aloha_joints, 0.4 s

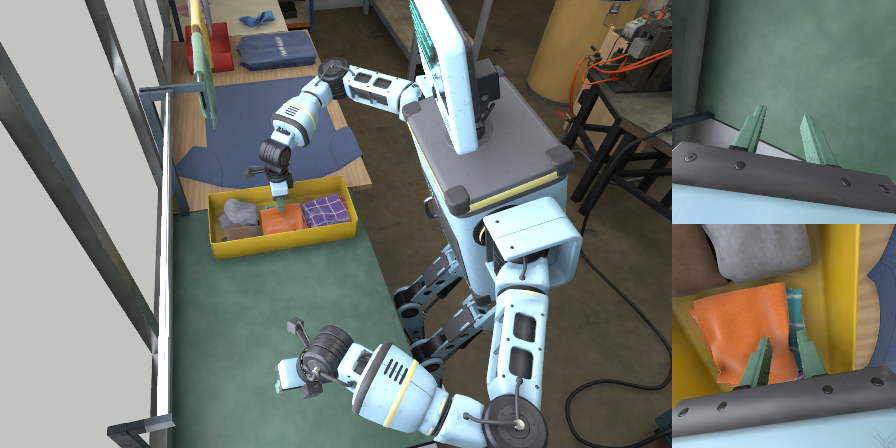R joints 108 52 -106 100 84 -72 46, 494 -296 52, 1 0 -100, 5 -100 0, 32. L joints 95 67 -73 108 78 -72 -43, 528 337 163, 34 -16 -93, -94 -13 -32, 44. Torso joints 446. Base. Camera 522 714 1086, -14 -65 -75, -98 19 2
[1.652, 1.168, -1.276, 1.890, 1.365, -1.249, -0.750, 0.40, 1.888, 0.905, -1.847, 1.738, 1.461, -1.249, 0.809, 0.29, 0.446, 0.000, 0.000, 0.000]

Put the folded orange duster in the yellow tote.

[1.654, 1.168, -1.275, 1.890, 1.366, -1.251, -0.751, 0.40, 1.990, 0.927, -1.822, 1.779, 1.549, -1.350, 0.793, 0.38, 0.445, 0.000, 0.000, 0.000]
